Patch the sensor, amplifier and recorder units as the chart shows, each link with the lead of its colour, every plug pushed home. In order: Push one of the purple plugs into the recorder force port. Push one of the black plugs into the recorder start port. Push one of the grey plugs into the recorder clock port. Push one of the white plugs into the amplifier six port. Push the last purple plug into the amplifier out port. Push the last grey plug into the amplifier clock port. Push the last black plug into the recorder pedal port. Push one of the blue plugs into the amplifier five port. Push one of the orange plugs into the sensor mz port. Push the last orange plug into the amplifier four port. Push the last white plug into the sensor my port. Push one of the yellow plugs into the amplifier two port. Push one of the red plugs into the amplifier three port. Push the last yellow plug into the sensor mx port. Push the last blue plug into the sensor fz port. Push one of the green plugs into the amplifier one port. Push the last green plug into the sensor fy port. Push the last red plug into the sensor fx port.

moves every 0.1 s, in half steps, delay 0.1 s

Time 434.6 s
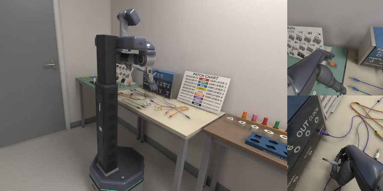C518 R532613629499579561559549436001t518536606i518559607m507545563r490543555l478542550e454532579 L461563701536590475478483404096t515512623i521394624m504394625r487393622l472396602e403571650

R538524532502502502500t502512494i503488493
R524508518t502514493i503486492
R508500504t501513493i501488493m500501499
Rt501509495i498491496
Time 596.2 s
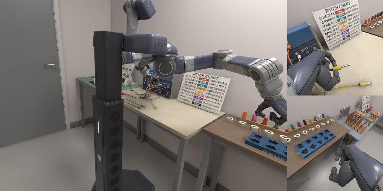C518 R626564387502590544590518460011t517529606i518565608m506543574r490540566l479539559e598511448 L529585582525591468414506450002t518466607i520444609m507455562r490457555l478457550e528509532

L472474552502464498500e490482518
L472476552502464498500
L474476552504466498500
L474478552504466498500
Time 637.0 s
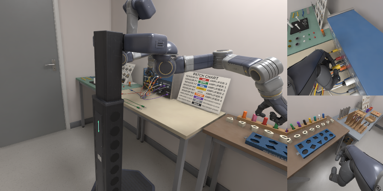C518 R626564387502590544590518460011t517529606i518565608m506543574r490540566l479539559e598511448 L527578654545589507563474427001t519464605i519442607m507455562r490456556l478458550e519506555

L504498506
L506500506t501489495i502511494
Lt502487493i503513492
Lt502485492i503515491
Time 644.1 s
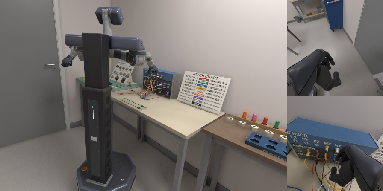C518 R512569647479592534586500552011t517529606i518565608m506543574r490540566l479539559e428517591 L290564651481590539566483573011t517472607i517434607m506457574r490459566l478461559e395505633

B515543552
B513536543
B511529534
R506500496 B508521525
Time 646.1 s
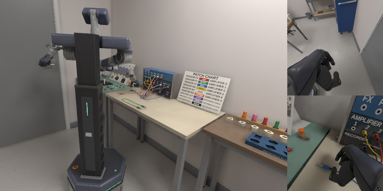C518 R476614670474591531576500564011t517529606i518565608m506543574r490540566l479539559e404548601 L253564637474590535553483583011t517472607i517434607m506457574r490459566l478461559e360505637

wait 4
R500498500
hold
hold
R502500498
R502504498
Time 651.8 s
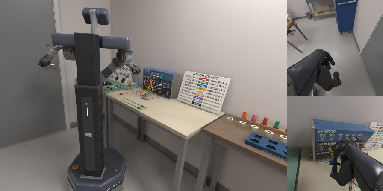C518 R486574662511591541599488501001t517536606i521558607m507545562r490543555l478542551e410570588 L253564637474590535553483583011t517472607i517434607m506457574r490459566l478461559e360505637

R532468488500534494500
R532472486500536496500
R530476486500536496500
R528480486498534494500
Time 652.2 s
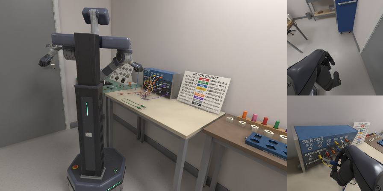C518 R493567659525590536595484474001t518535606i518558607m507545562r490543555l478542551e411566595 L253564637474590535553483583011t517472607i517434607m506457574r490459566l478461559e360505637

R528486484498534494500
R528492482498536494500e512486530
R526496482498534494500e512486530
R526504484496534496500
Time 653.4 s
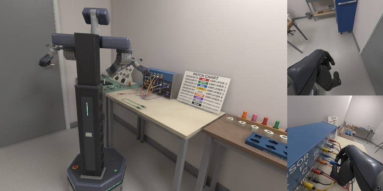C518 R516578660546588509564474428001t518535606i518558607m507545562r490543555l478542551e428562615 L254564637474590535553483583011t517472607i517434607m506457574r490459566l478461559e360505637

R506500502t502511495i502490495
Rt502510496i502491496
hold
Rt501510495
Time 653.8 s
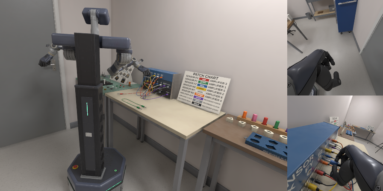C518 R516578661546588509564474428001t518535606i519558608m507545562r490543555l478542551e429562615 L253564637474590535553483583011t517472607i517434607m506457574r490459566l478461559e360505637

hold
hold
R502500498
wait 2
R504500498
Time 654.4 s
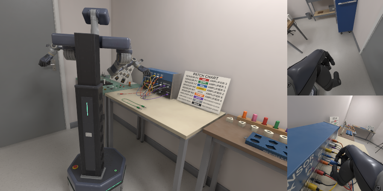C518 R516578661546588509564474428001t518536606i519558608m507545562r490543555l478542551e429562615 L253564637474590535553483583011t517472607i517434607m506457574r490459566l478461559e360505637

R506502500
R508502502
R508500506500502502500
R508496506498504504500
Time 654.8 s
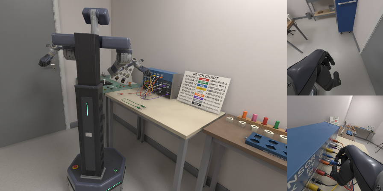C518 R517578662546588509564474428001t518536606i519558608m507545562r490543555l478542551e430561616 L253564637474590535553483583011t517472607i517434607m506457574r490459566l478461559e360505637

R508496504496506506500
R506496504496504506500
R506496504496502504500
R506496504498502502500
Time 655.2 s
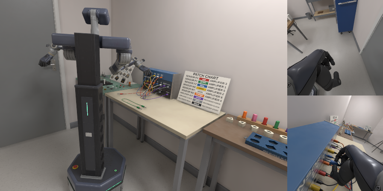C518 R518578663543590505563474427001t518536606i519558608m507545562r490543555l478542551e433558620 L254564637474590535553483583011t517472607i517434607m506457574r490459566l478461559e360505637

R508498502
R508500504
R508500504
R508500504t503512494i501489493
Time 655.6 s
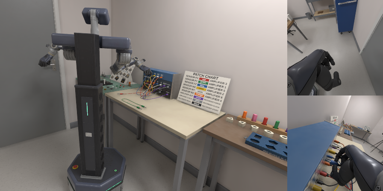C518 R519578664543590504562474426001t517536606i519558608m507545562r490543555l478542551e435557621 L253564637474590536553483583011t517472607i517434607m506457574r490459566l478461559e360505637

R508500504t504514493i502487492
Rt504516491i503485491
Rt504518489i504484489
Rt504520488i504482488
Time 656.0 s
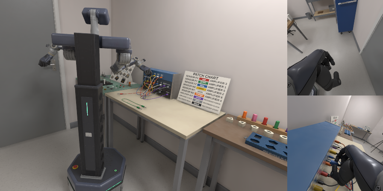C518 R520578665543590504562474426001t518536606i519558607m507545562r490543555l478542551e435557621 L253564637474590535553483583011t517472607i517434607m506457574r490459566l478461559e360505637

Rt504521487i504481487
hold
hold
R506498500
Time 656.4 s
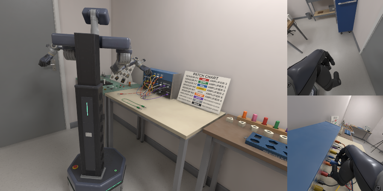C518 R520578665543590504562474426001t518536606i518558607m507545562r490543555l478542551e435557621 L253564637474590535553483583011t517472607i517434607m506457574r490459566l478461559e360505637

R508498502
R510498504
R512500506
R514500508
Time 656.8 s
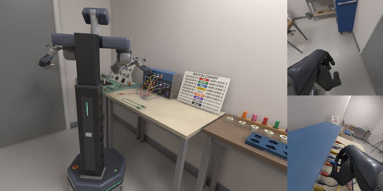C518 R521578666543590504562474426001t517536606i518558607m507545562r490543555l478542551e436556622 L253564637474590536553483583011t517472607i517434607m506457574r490459566l478461559e360505637

R516500510
R520500512
R524500516
R524500516
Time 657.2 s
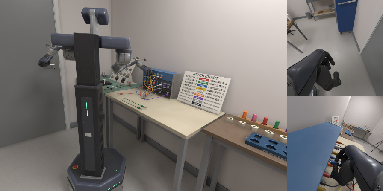C518 R523578667543590504562474426001t516536606i518558607m507545562r490543555l478542551e439555623 L253564637474590536553483583011t517472607i517434607m506457574r490459566l478461559e360505637

R520500514
R518498510t504520487
hold
hold
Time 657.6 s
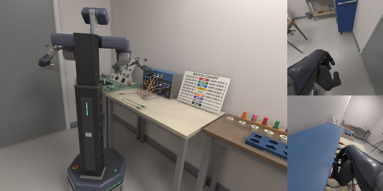C518 R524578668543590504562474426000t514537605i518558607m507545562r490543555l478542551e440555624 L253564637474590536553482583011t517472607i517434607m506457574r490459566l478461559e360506637

hold
hold
hold
hold
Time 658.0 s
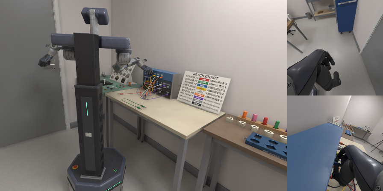C518 R524578668543590504562474426000t513537605i518558607m507545562r490543555l478542551e440554624 L253564637474590536553483583011t517472607i517434607m506457574r490459566l478461559e360506637

hold
hold
R510500502t506517490i504483489
R504500498t503507496i502492496
R504498498t500499500i500501500
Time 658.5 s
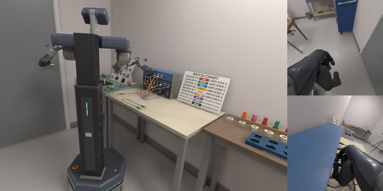C518 R524578668543590504562474426000t514536605i518558607m507545562r490543555l478542551e440555624 L253564637474590535553483583011t517472607i517434607m506457574r490459566l478461559e360505637

R502494496t500498500i500502500
R494472488t499497500i499503500e484488500
R480450474t500496500i499503500e472484498
R466442446502508500500t501495501i499505500m500499504r500499504l500499503e464490490
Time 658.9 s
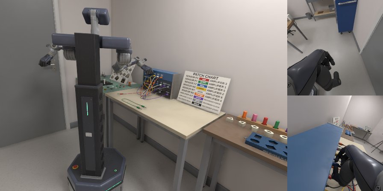C518 R523574667543590505562474426005t513533605i518561608m507545562r490543555l478542551e436553623 L254564638474590535553483583011t517472607i517434607m506457574r490459566l478461559e360505637

R458448424504518502500t503496501m500498507r500499503e462496484
R463476402504534502500m500499508r500498507l501498506e470506482
R473504388506546502500t503499500m500500506r500499504e476512482
R479524384508550502500t502500500m500500505l500500503e472502484
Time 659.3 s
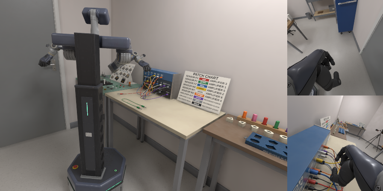C518 R514565649542591500548478415011t516529606i517565608m507543570r490541561l479540556e428554619 L253564637474590536553483583011t517472607i517434607m506457574r490459566l478461559e360505637

R481532384508552502500r500500502l500500502e464478490
R481538384508552502500r500500502l500500502e464468492
R481544386508550502500r500500502e474474494
R483550390506550500500r500500502e486488496
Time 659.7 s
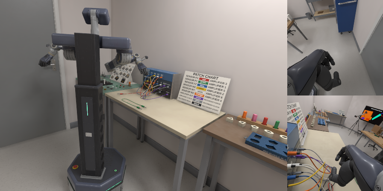C518 R509573623539591491513485402011t517529606i517565608m507543574r490541564l478539559e420550616 L253564637474590535553483583011t517472607i517434607m506457574r490459566l478461559e360505637

R483554392506550498500e496502496
R485556392506548498500r500499501e496494500
R485558392506548498500e504498504
R483558394506548496500e514516502
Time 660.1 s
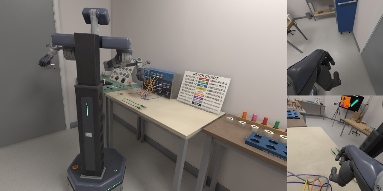C518 R505585599536592482476490403011t517529606i517565608m507543574r490540566l478540559e419549615 L253564637474590535553483583011t517472607i517434607m506457574r490459566l478461559e360505637

R483556394506546496500e522528502
R485556394506546496500e528528506
R485558398506546496500e538528510
R487560404506542496500e544530510
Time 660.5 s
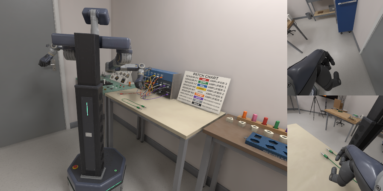C518 R501598575531591474443496418011t517529606i517565608m507543574r490540566l478540559e425556616 L253564637474590535553483583011t517472607i517434607m506457574r490459566l478461559e360505637

R491562416504536496500e546532508
R498558442502524496500
R504550468500510498500
R504530486
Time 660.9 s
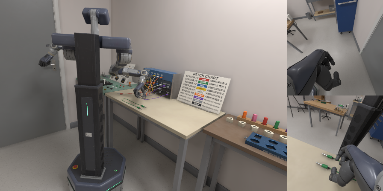C518 R500611560528591469426500433011t517529606i517565608m507543574r490540566l478540559e432563616 L254564637474590535553483583011t517472607i517434607m506457574r490459566l478461559e360506637

hold
hold
hold
hold
R508520492
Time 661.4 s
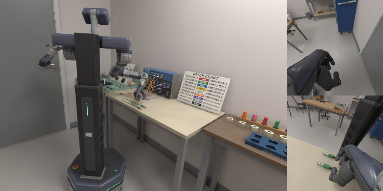C518 R500614559528591469425500433011t517529606i517565608m507543574r490540566l478540559e433563616 L254564637474590535553483583011t517472607i517434607m506457574r490459566l478461559e360506637

R514540484502500502500
R516548480
R518548480t500501500
R514540484t501504499i501496499
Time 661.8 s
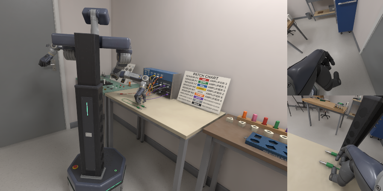C518 R503622556527591470425500433011t517529606i517565608m507543574r490540566l478540559e437568614 L254564637474590535553483583011t517472607i517434607m506457574r490459566l478461559e360506637

R506528490t500502500i500498500
R502514496t501504499i501496499m500500499r500500499
Rt500498501i500501501m500500501r500500501
Rt500506498i501493497m500500499r500500499l500500499
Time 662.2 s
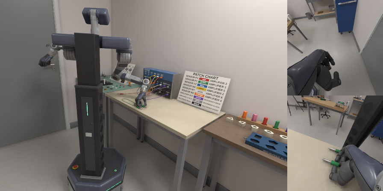C518 R504627554527591469425500433006t518532605i518562607m507543573r490540565l478540559e439570614 L253564637474590535553483583011t517472607i517434607m506457574r490459566l478461559e360506637

Rt501514494i502486493m500500497r500500497l500500498
Rt502520490i504481489l501500497
Ri503485491m500500497r500500497
Rt502518491i504483491m500500497r500500497l501501498
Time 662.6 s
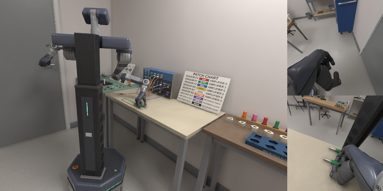C518 R504627554527591470425500433000t519535604i519558605m507543571r490540563l479540557e439570614 L254564637474590535553483583011t517472607i517434607m506457574r490459566l478461559e360506637

Rm500500497l500501498
Rt502518490i504482490m500500497r500500497l500500498
Ri504482489m500500497l500500498
Rm500500497r500501497l500501498
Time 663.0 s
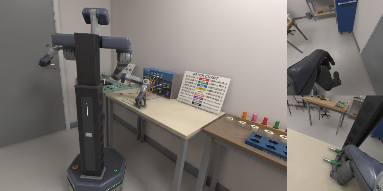C518 R504627554527591470425500433000t519536605i518558607m507543567r490540560l479540554e439570614 L253564637474590535553483583011t517472607i517434607m506457574r490459566l478461559e360506637

R500494498
R500474498m500501498l500501498
R502448498t501516490i503483489m500501498r500501499
R502426500t501512493i503487492m500501498r500501498l500501498e498480516
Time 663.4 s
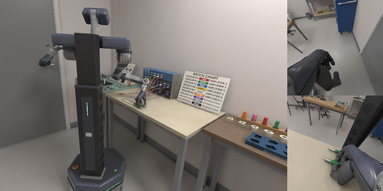C518 R504625554527591470425500433000t519536605i518559607m507544564r490541557l478541552e438569614 L254564637474590535553483583011t517472607i517434607m506457574r490459566l478461559e360506637

R498420518500492500500t500507496i502491495m500501498e482470514
R492428548500480500500t501509495i502489494r499501499e450464504
R488440570498472500500t501512493i503487493r499502500e430462492
R488450580498468500500t501515491i502486491m500500501
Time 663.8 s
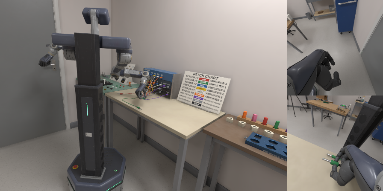C518 R503607562530591473433500426001t518535605i520558607m507545562r490542556l478542550e429561616 L254564637474590535553483583011t517472607i517434607m506457574r490459566l478461559e360506637

R489458584500466500500t502517490i503484490
R489462586500466500500t502518488i504483488
R489464586498466500500e450472476
R489464584498466500500t502520488i504481488e458472480
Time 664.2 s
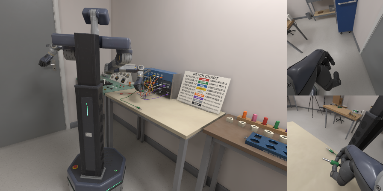C518 R500597581536591481454499411001t518536605i518558607m507545563r490543556l478542550e416554611 L253564637474590535553483583011t517472607i517434607m506457574r490459566l478461559e360506637

R489464584500466500500e466476482
R489464584500466502500e474478486
R491464584500464500500e480480488
R490466582500464500500e482480490
